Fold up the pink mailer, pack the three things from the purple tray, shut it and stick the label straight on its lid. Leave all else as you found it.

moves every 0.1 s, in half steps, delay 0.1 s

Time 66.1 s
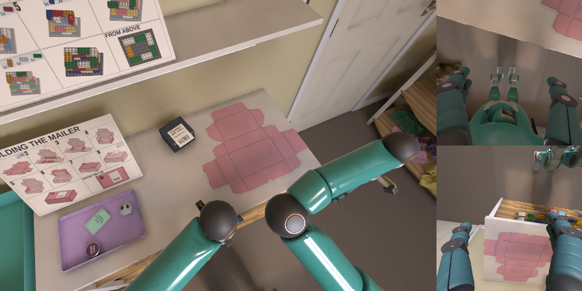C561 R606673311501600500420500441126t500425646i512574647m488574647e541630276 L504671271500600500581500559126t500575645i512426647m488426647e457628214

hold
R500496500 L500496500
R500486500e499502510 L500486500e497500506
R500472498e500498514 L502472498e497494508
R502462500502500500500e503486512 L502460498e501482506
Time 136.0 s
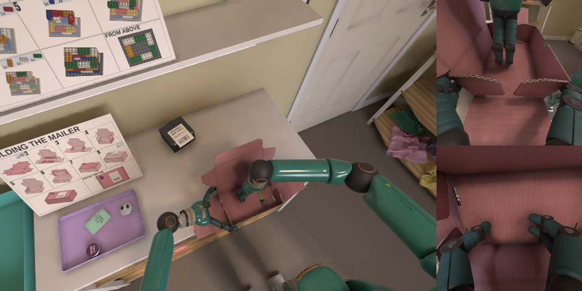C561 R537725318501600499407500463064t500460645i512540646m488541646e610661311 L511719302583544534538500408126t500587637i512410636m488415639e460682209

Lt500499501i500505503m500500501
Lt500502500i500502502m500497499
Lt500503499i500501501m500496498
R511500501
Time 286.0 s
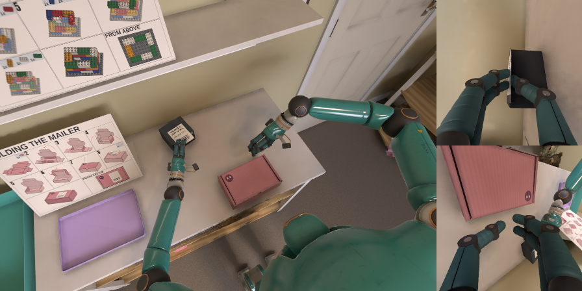C561 R540695352447580473427440466012t500485645i512514647m488514647e642643348 L464709368504505600499600495000t500507644i512495646m488495646e459685237

L522464466501502498500
L521454463e571576453
L524450456500502500500e577570459
L526444448498502499500e567554460
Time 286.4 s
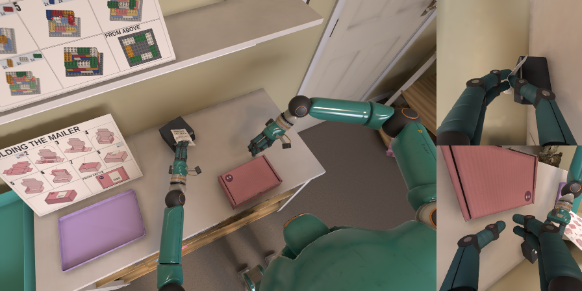C561 R540695352447580473428440466012t500485645i512514647m488514647e642643348 L468701361505505600500600495000t500505643i512497645m488496646e469697229

L540454431492504494500e558542449
L559472411485508490500e547532434
L569482400480510486500
L572484398479510485500
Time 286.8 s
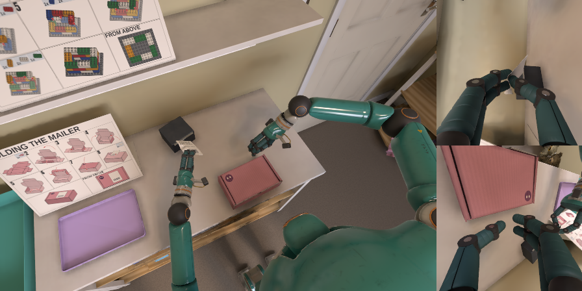C561 R540695352447580473427440466012t500485645i512514647m488514647e642643348 L480693340510516598507598484000t500505643i512497645m488496646e484708214

L574484399479512485500
L573486400479514485500
L585490426479512485500
L602492462480512486500e533514506
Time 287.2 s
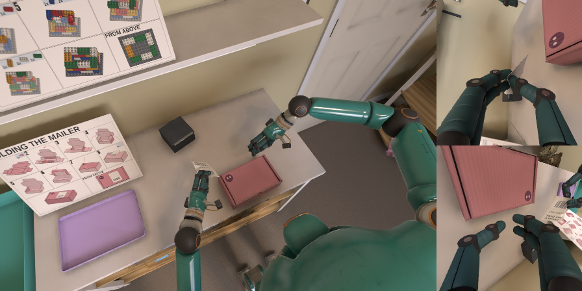C561 R540695352447580473427440466012t500485645i512514647m488514647e642643348 L496690320519530594516593467000t500505643i512497645m488496646e489708200

L618496493482512486500e544522542
L625498510481512488500e548524565
L624500516480510487500
L622500517481510488500
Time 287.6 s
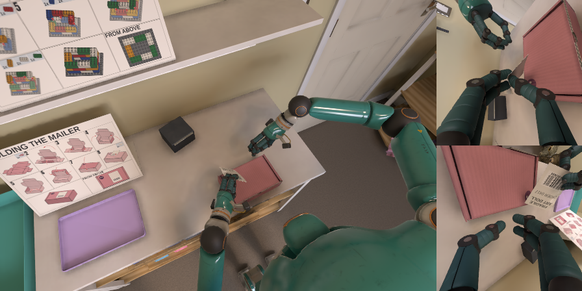C561 R540695352447580473427440466012t500485645i512514647m488514647e642643348 L519689320528539588521587455000t500505643i512497645m488496646e497712208

L595518512487508491500
L557540511
L526536506
L508516502
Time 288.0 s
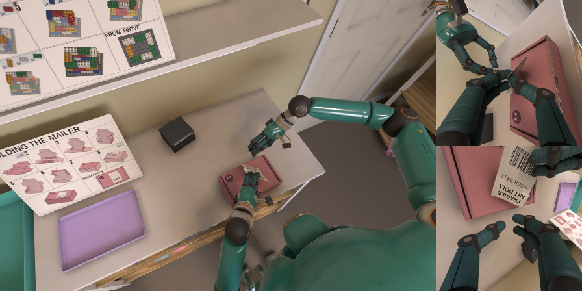C561 R540695352447580473427440466012t500485645i512514647m488514647e642643348 L537695322534544583523582447000t500505643i512497645m488496646e507715216

hold
hold
hold
Lt500492496i500506497m500508496
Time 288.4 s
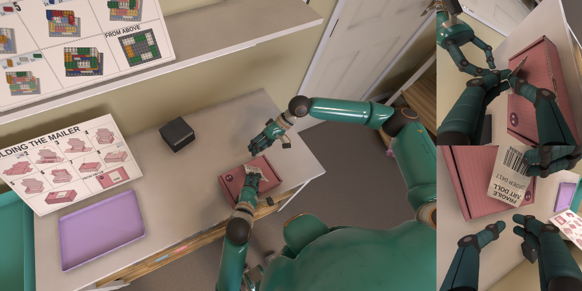C561 R540695352447580473427440466012t500485645i512514647m488514647e642643348 L537695322534544583523582448000t500505643i512497645m488496646e508715215

Lt500495498i500504498m500506497
Lt500496499i500503499m500505498
Lt500497499i500503499m500504498
Lt500498499i500502499
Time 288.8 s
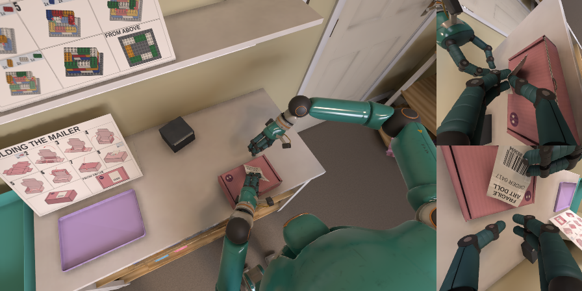C561 R540695352447580473427440466012t500485645i512514647m488514647e642643348 L537695322534544583523582448000t500506644i512496646m488496646e508715215

Lm500503499
Lt500498499i500502499
Lt500498499m500502499
Li500501499e483498503
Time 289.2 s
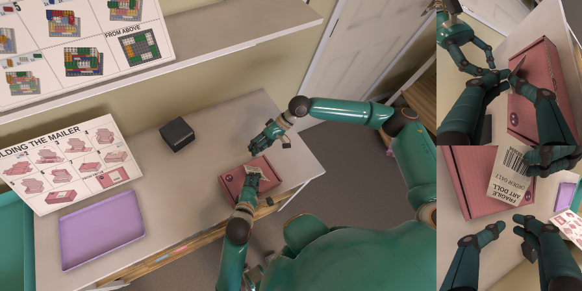C561 R540695352447580473427440466012t500485645i512514647m488514647e642643348 L537695322534544583523582448000t500507644i512496646m488496646e508715215

Le462494503
Lt500499499e455490504
L500492500t500499500i500502500
L500484500e484496514
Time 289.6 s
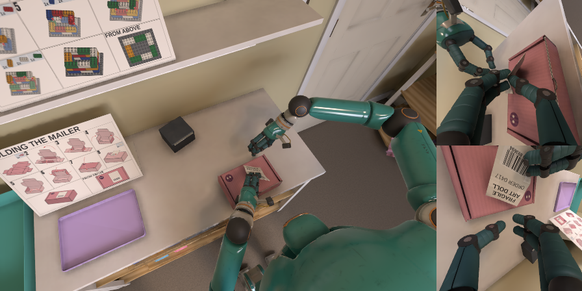C561 R540695352447580473427440466012t500485645i512514647m488514647e642643348 L537695322534544583523582448000t500507644i512495646m488496646e502714216

L500482500501496494500m500501500
L500490500504488484500t500498499
L500498500508482475500
L500500500509480473500i500501499
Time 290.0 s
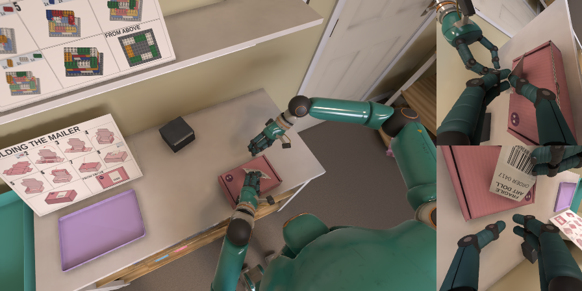C561 R540695352447580473427440466012t500485645i512514647m488514647e642643348 L537692323532539586533581451000t500507645i512495646m488495646e503714216

L498500499507480472500
L500500500507480472500
L500500500509480473500
L500500500509480473500
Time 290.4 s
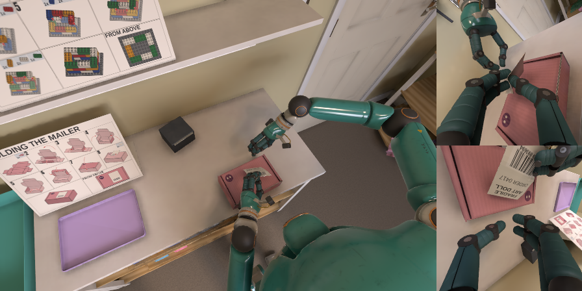C561 R540695352447580473427440466012t500485645i512514647m488514647e642643348 L537692323525528593556574463000t500507644i512495646m488495646e516716207

L500500500509480473500
L500500500508480471500
L500502500506486479500
hold
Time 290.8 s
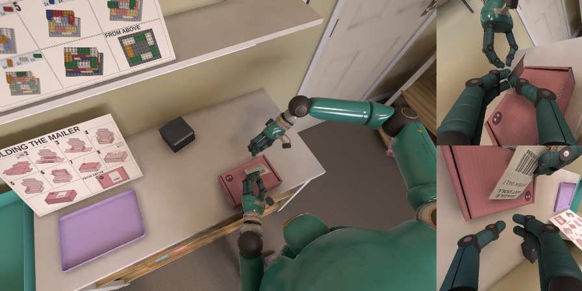C561 R540695352447580473427440466012t500485645i512514647m488514647e642643348 L537692323516517597575562477000t500507644i512495646m488495646e531714199

hold
hold
hold
L502500501e490502502
Le468504502
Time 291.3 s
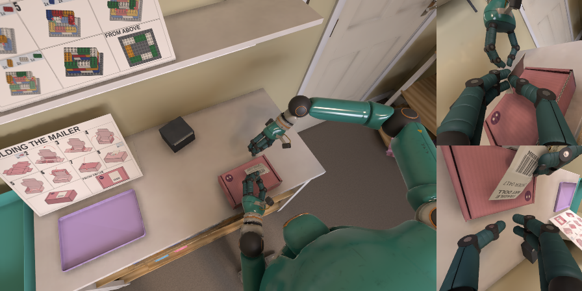C561 R540695352447580473427440466012t500485645i512514647m488514647e642643348 L537692323515516598576561478000t500507644i512495646m488495646e533713198

Le449506503
Le444504505
L499502506496496503500e469504513
L496506521487488512500e521504533
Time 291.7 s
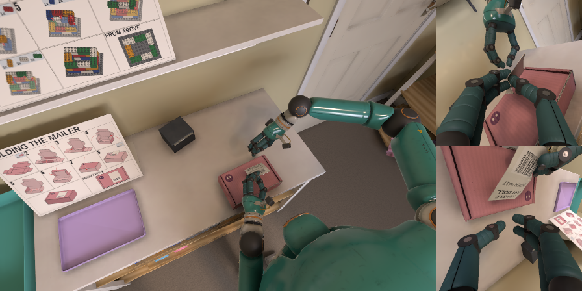C561 R540695352447580473427440466012t500485645i512514647m488514647e642643348 L537692323515516598576561478000t500507644i512495646m488495646e524715199

L494512526483484516500e549502541
L497516519487488512500
L499520506495494506500
L503522495
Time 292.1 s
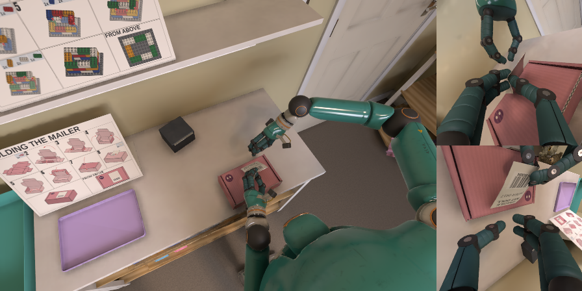C561 R540695352447580473427440466012t500485645i512514647m488514647e642643348 L536694327504526596572566479000t500507644i512495646m488495646e530715205

L506520488
L507520486
L506522488
L505522489
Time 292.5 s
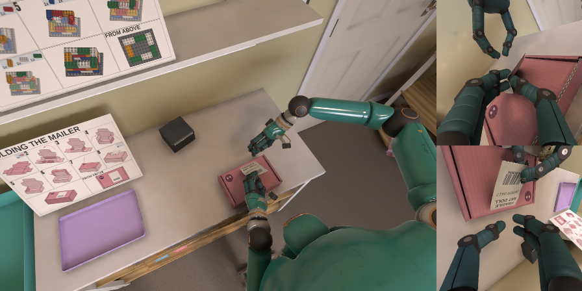C561 R540695352447580473427440466012t500485645i512514647m488514647e642643348 L537700325503527596572566479000t500507644i512495646m488495646e532714200

L505518491
hold
hold
hold
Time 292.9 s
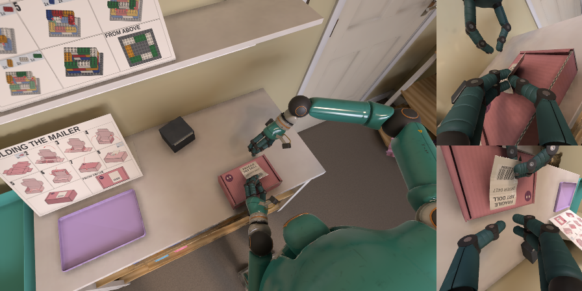C561 R540695352447580473427440466012t500485645i512514647m488514647e642643348 L537703324503527596572566479000t500507644i512495646m488495646e532713197

R496506491500514500500
R490514484500530500500
R489516478500534500500
R489516478500534500500e506490501
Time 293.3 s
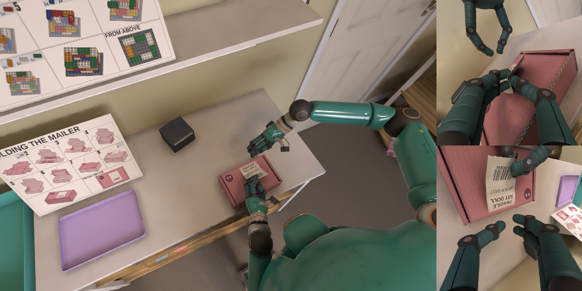C561 R539697351444580479424441474012t500485645i512514647m488514647e643643348 L537703324503527596572566479000t500507644i512495646m488495646e532713198

R490514479500534500500e504488502
R489516478499532502500
R478524473499520502500
R472532472
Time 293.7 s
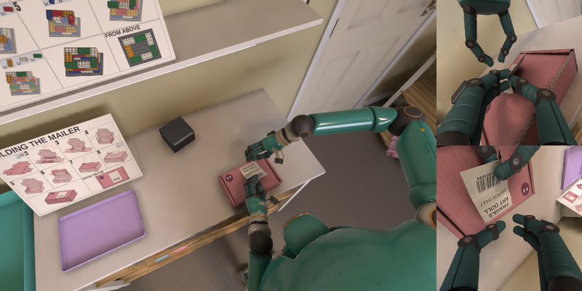C561 R536700346441580493420440493012t500485645i512514647m488514647e644642348 L537703324503527596572566479000t500507644i512495646m488495646e532714198

R480524483
hold
hold
hold
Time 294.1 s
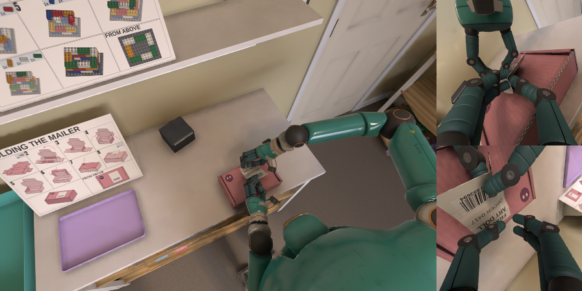C561 R532705342440580495420440496012t500485645i512514647m488514647e639645348 L537703324503527596572566479000t500507644i512495646m488495646e532714198

hold
hold
R500508500
R500522500
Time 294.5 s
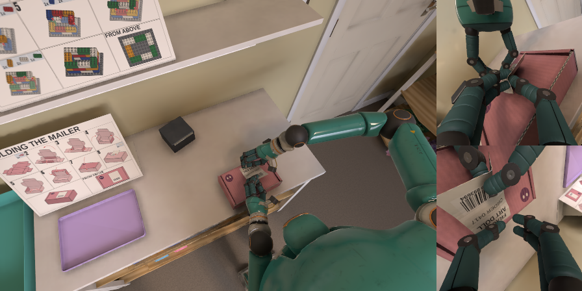C561 R532705343440580495420440496012t500485645i512514647m488514647e640645348 L537703324503527596572566479000t500507644i512495646m488495646e532714198

R500528500
R500522500
R500516500 Li500501500
R500510500t500493503 Lt500497499
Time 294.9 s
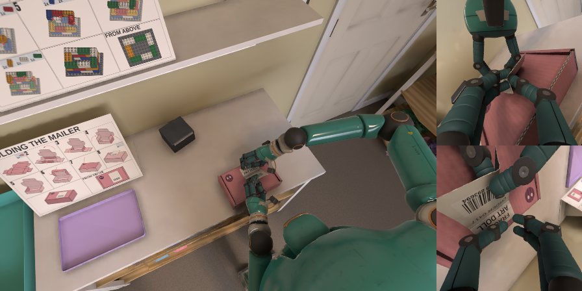C561 R532708343440580495420440496006t500490643i512514647m488514647e639648348 L537703324503527596572566479000t500508645i512495646m488495646e532713198

Rt500491504
Rt500489504 Li500502499
Rt500488505 Li500503499
Rt500487505 Lm500502499
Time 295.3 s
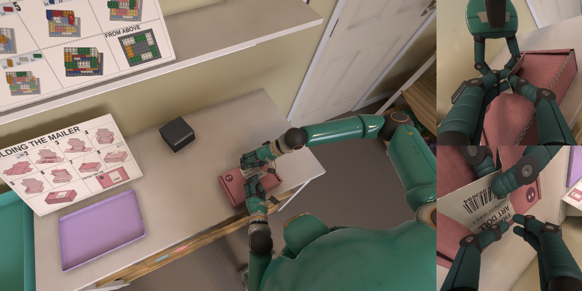C561 R532709343440580495420440496006t500491643i512514647m488514647e639648348 L537703324503527596572566479000t500507645i512494647m488495646e532714198

Rt500486505
Rt500485505 Lt500499500i500501500m500501500
Rt500484506 Lt500499500i500499500m500500501
Rt500483506 Lt500501500i500498500m500498500
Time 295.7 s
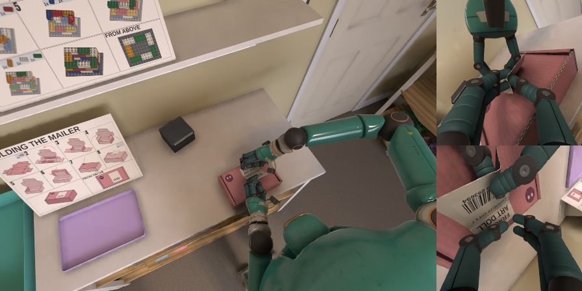C561 R532708343440580495420440496007t500490643i512514647m488514647e639648348 L537703324503527596572566479000t500508645i512495647m488495646e532714198

Rt500483506 Lt500503500i500497500m500497500
Rt500482505 Lt500504500i500496500m500495500
R502512501t500482505 Lt500508500i500491500m500491500
Rt500481505 L500500500t500509500m500492500
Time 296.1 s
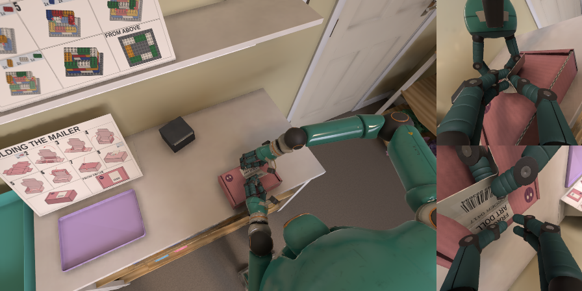C561 R532708343440580495420440495008t500488644i512514647m488514647e639648348 L537703324503527596572566479001t500511645i512492647m488493647e532713198

R502512501t500481505 Lt500509500m500494500
R503512499t500481505 Lt500507500
Rt500481505
R504512500t500481505
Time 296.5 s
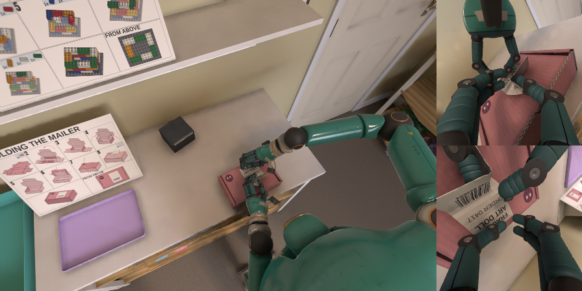C561 R531708343440580495420440495010t500487645i512514647m488514647e639648348 L537703324503526596572566479020t500521645i512484647m488485647e532713198

Rt500480505 Lt500500499
R504512500 Lt500499500
Lt500498500
R504512500t500481504 Lt500496500
